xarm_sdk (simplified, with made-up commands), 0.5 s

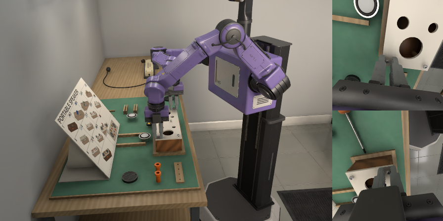R 361 -96 103, 0 0 -100, -95 33 0, 15. L 526 114 104, 0 0 -100, -93 38 0, 15. Base. Camera 872 1084 732, -33 -83 -45, -92 39 -4
right.set_servo_cartesian([361.0, -96.2, 103.3, -179.9, -0.1, -109.1])
right.set_gripper_position(135)
left.set_servo_cartesian([525.6, 113.8, 104.2, 179.9, 0.0, -112.0])
left.set_gripper_position(134)
base.move(0.0, 0.0, 0.0)

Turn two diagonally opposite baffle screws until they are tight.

right.set_servo_cartesian([360.3, -96.2, 103.2, -179.9, 0.0, -165.9])
right.set_gripper_position(45)
left.set_servo_cartesian([526.0, 113.8, 104.1, 179.9, 0.1, -168.9])
left.set_gripper_position(62)
